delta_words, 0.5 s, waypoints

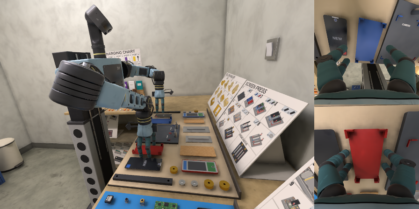R -76 388 577, 0 100 0, 20 0 98, 76, tips 19 -46 131, 19 46 131, -19 46 131, -19 -46 131. L -7 316 908, -4 99 -12, -2 -12 -99, 85, tips 19 51 131, 19 -51 131, -19 -51 131, -19 51 131. Base. Camera 410, -3 29 96, 100 9 0

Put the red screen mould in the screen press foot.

R right 0 tipaway 0 open 1t500500500i500501500m500501500r500499500 L left 5 near 9 tipaway 6 cw 10 tipright 3 open 1t500500500i500499500m500499500r500500500 B500500500
